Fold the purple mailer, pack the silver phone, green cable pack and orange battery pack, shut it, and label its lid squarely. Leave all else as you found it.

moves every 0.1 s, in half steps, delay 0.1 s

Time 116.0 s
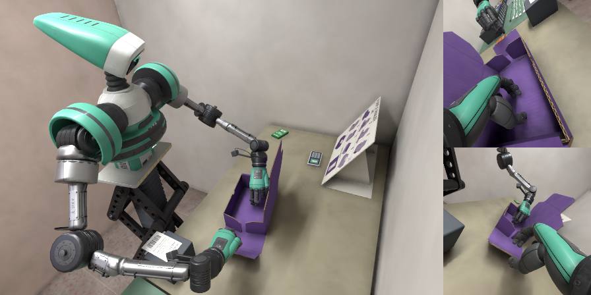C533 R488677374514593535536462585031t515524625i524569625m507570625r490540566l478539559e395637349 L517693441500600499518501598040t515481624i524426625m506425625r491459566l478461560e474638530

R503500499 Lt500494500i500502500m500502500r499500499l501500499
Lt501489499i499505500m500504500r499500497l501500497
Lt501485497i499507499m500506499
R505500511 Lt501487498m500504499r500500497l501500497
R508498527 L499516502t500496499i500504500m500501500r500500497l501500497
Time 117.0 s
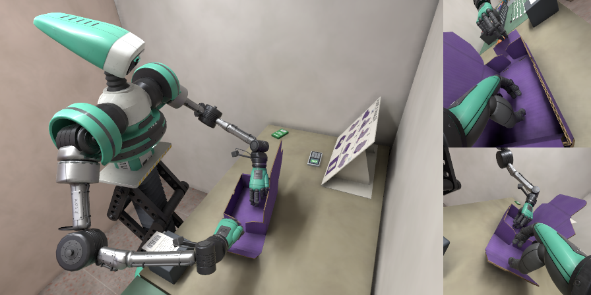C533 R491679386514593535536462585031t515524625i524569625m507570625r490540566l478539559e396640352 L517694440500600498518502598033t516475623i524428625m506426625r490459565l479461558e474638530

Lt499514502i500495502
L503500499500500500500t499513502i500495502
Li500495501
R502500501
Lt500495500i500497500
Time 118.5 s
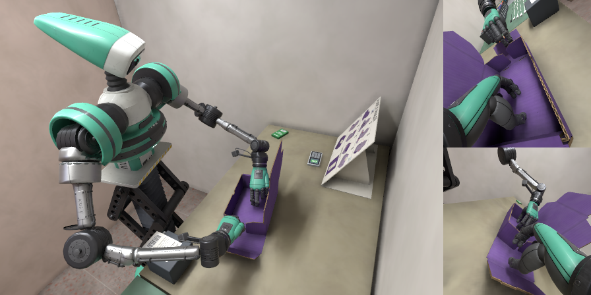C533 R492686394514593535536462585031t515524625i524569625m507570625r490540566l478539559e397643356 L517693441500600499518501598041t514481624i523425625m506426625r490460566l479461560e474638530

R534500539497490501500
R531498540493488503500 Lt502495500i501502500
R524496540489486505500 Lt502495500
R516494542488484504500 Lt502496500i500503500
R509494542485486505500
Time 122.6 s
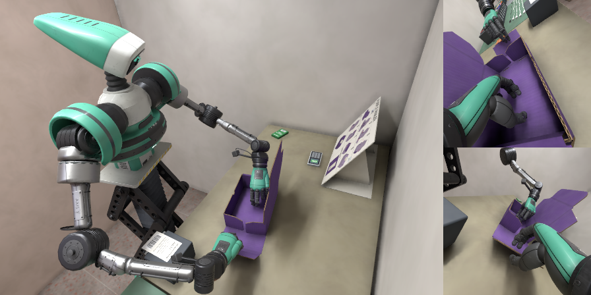C533 R489686377514593535535463586019t515531625i524564625m507565625r490540566l478539559e397640353 L517693440500600499519501598040t516480624i523426625m506425625r490460566l479461560e474638529

Rt500505500i500495500m500496500 Lt501502501
Rt500505500i500495500m500496500
Rt500505500i500495500m500495500
R503502499t500505500i500495500m500495500
Rt500502500m500495500
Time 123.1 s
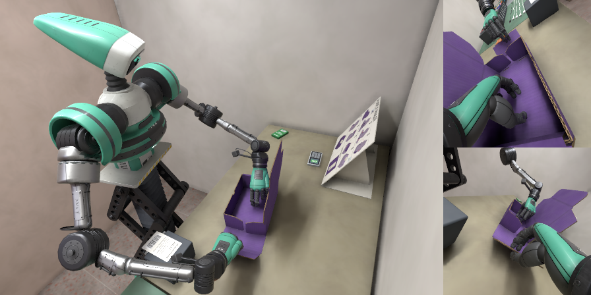C533 R489686377514593535535463586005t515538625i524557626m507559625r490540566l478539559e397640353 L517693440500600499519501598041t516481624i524424625m506425625r490460566l479461560e474638529

Rt500500499i500500499m500495500 Li500499501
Rt501513496i499494498m499496498r500500499
Rt503529488i497487495m499491494r500500497l501500498 Li500500501
Rt505540479i496481492m498485490 Lt500501500
Rt505538478i495480490m498482489r500500497l501500497
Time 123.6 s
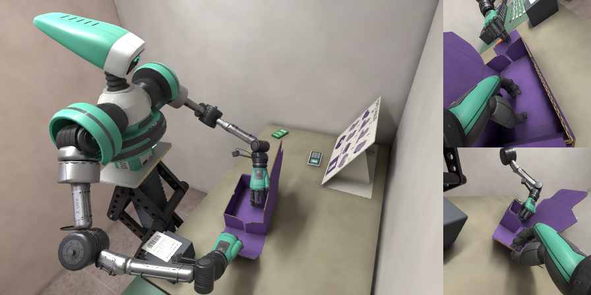C533 R489686377514593535535462586000t515540624i524555626m507556625r490540565l479539559e397640353 L517693440500600499519501598041t516481625i524425626m506425625r490460566l479461560e474638529

Rt505536479i497479489r500500497 Li499500500
Ri500479490r500500497l501500498 L497522505502500501500
Ri497480491r500500497l500500498 Li500500499
Rr500500497l500500498
Li500501500
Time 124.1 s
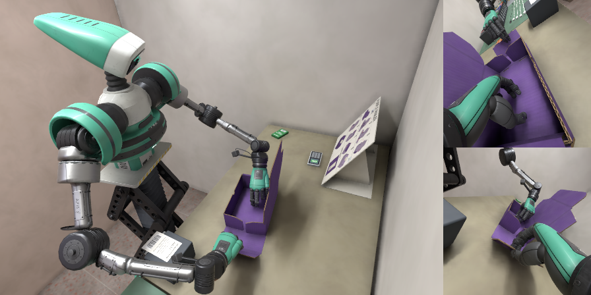C533 R490686378515592535535462585000t516542624i523555626m508556625r490540560l479539555e397640353 L517693440500600499519501598041t515481624i523425626m506425625r490460566l479461560e474638529

Rt504535480i497479490r500501498l500501498
R501498498 Li500502500
R503490502
R506478506r499501499l500501498e496490488 Lt501500501i500502500
R508466513
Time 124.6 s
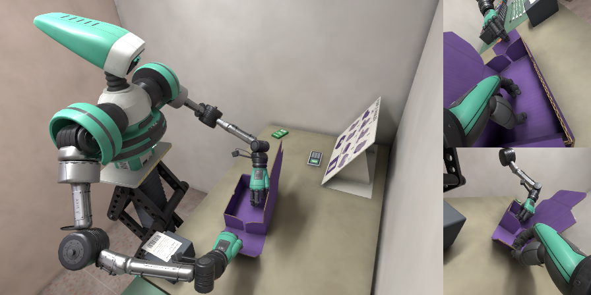C533 R490685378515592535535462585000t515542624i522555626m508556625r491541558l479540553e397640353 L517693440500600499519501598041t515481624i524424625m506426625r490460566l479461560e474638529

R511456519
R515450529r500501499l500501499 Li500503500
R520448539496502502500
R523448549491502503500
R530450560475500510500 L498520506t501499500
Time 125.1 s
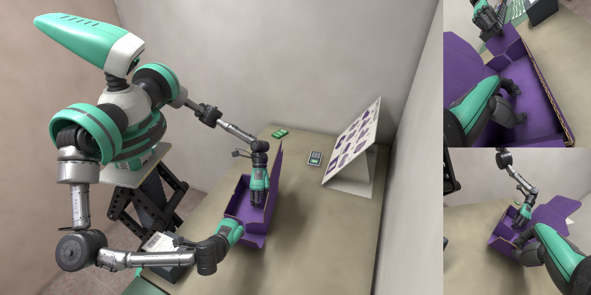C533 R492675384514593534536463586000t515543623i522555626m508555625r490542556l478542551e398638351 L517693440500600499518501598041t515482625i524425625m506426625r490460566l479461560e474638529

R534454572456500519500t504533482m497481489r500501499
R533464570451500520500
R528478559457502517500
R523488549464502515500 Lt501498500
R521490548467500514500 Li501502500
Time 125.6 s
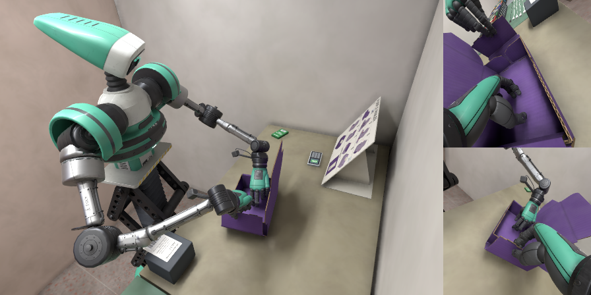C533 R497666398501600503538497592000t515544623i522555626m507556625r490543555l478542550e413634350 L517693440500600499518501598041t515481624i524426625m506426625r490460566l479461560e474638529

R526496558460500517500
R533502574451500523500t504532482m498480487
R528504564457500517500
R517504533t504529485i498479490m498482489 Lt502498500
R506502506t501514495i499491497m499491496 Li500502500
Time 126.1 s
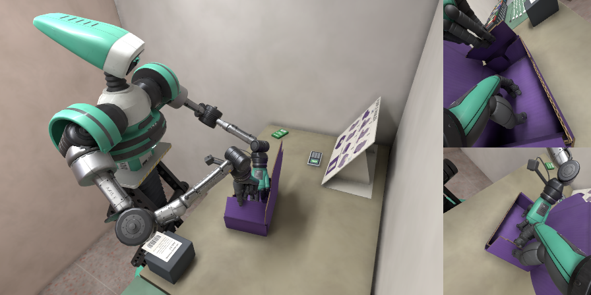C533 R502665411486594468536535587000t515544623i522555626m507556625r490543555l478542550e435630362 L517693440500600499518501598040t515481624i524426625m506426625r490460566l479461560e474638529

Rt500499500i501500500m499500500
Ri501501500m499501500
R504502498502500501500t500499500i500502500m500502500 Lt502498501
Rt500499499m500502499
Rt500497499i499504499m500504499 Li499502500
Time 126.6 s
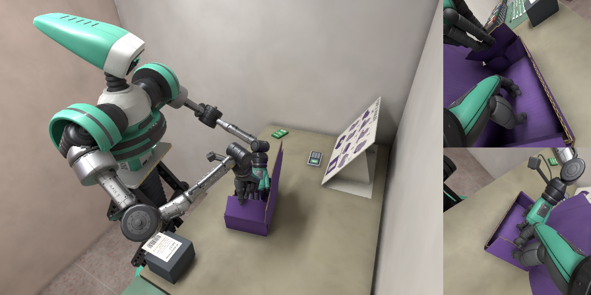C533 R503665412486593466536537586002t515541624i522557626m506558626r490543555l478542550e437630363 L517693440500600499518501598041t515481624i524426625m506426625r490460566l479461560e474638529

R502502501t500488499i500508499m500508499r500498504l500498504
Rt500480500i501513499m500513500r500499503l501497504
Rt500479500i502511500r500498507l500499504 Lt502499500i499501500
Rt501483499m500505500r500499504l500500502
Rt501490499l500500502
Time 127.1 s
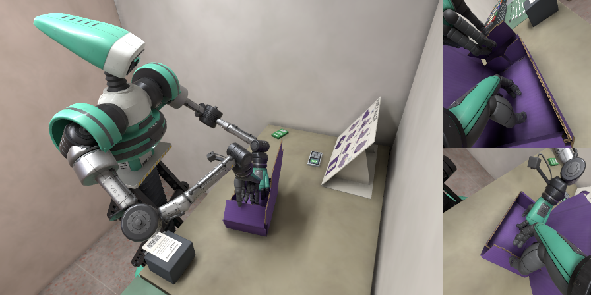C533 R503666412486593466536537586033t515522624i522569625m506571625r490541560l478540554e437630363 L517693440500600499519501598040t514481625i524427626m506426625r490460566l479461560e474638529

Rt501496500i501500500r500500502
R505488503t500504501r500500502l500500502
R508470510t500508501r500500502 Lt503499500
R510454518t500509501r500500502l500500502
R510448521t500501501i500504500m500504500r500500502 Li500500499
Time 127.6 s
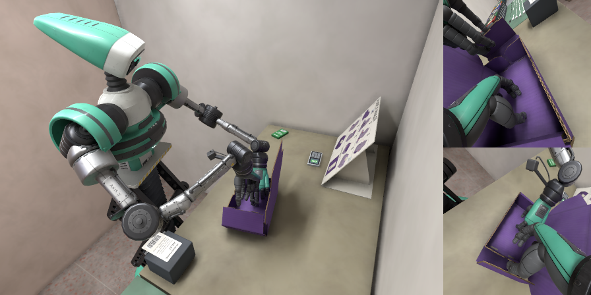C533 R503663413486593466536537586040t515517624i524571625m506572625r490540564l478540557e438629363 L517693440500600499519501598040t514481625i523427625m506426625r490460566l479461560e474638529

R503454499506506494500t500493500i500510500m500510500l501500501
R490470467516512487500l501500501
R473482432526520479500 Li500499500
R461482410533524472500l500499501 Li500499501
R454486398539528466500 L496520502
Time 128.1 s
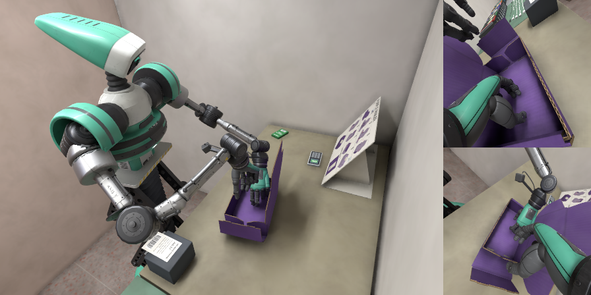C533 R502654410491597476544526586053t515513624i524581625m506581625r490540566l479540559e432629358 L517693440500600499519501598039t515480624i523427624m506425625r490460566l479461560e474638529

R455494394542530465500
R457506398539528466500 Lt503500500
R461512403535526468500e333464462
R463522414535524468500 Li501498500
R470532425537526469500 Li501497501
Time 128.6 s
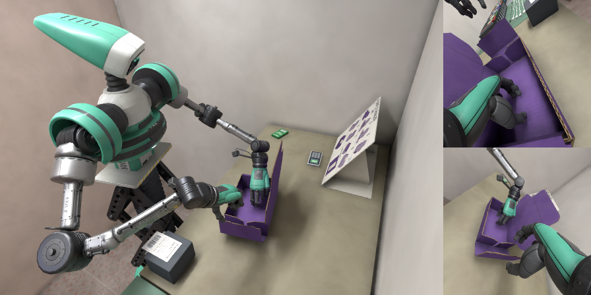C533 R492652387518598508565482574054t515513624i524581625m506582625r490540566l478539560e391628342 L517693440500600499519501598039t515481624i523427625m506426625r490460566l479461560e474638529

R475550440537526469500 Lt503500501
R482568462534526470500 Li501497501
R489584483531524475500 Lt502500501i501496501
R496592502522518481500 Lt502500501
R502588508515510488500
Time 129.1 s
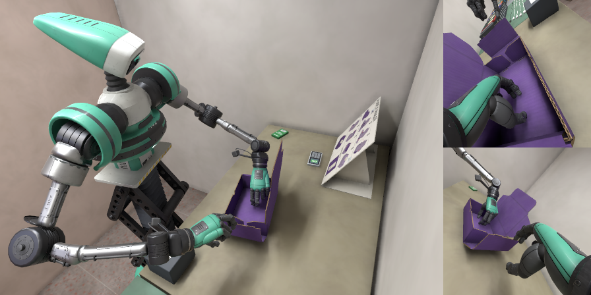C533 R487663376547584529568445548054t515513624i524581625m506582625r490540566l478539560e367636355 L517693440500600499519501598039t515480624i524427625m506426625r490460566l479461560e474638529

R503572507
R502552504 Li500496500
R500528500
Li500495500
Lt502501500
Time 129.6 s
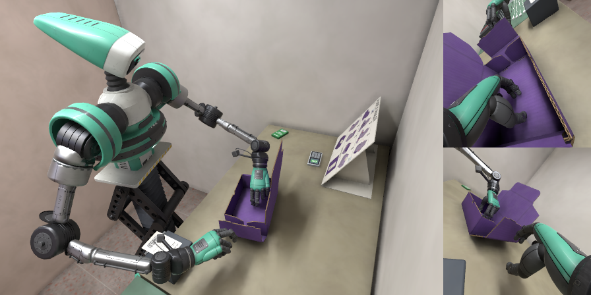C533 R487679377553579532567438541054t515513624i524581625m506582625r490540566l478539560e367645367 L517693440500600499519501598039t515480625i524426625m506426625r490460566l479461560e474638529

hold
Lt502502500
R508504513
R518506534501500498500 Li501497501
R527508549
R531506554501498498500 Li501497501
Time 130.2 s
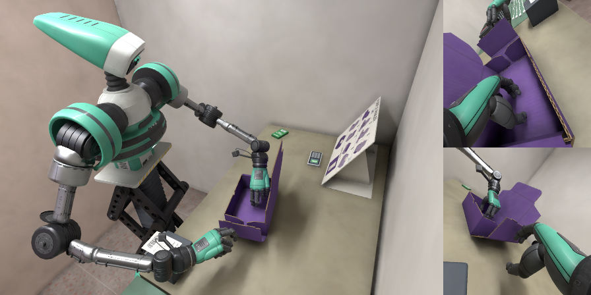C533 R489679380553579532567438541054t515513624i524581625m506582625r490540566l478539560e368645367 L517693440500600499519501598040t515481624i524425625m506426625r490460566l479461560e474638529

R529508555501498498500 Lt501501501
R529508555501498498500 Li500497501
R523502549501494498500
R519492537500486500500i500501500 Li500497501
R516486527500478500500
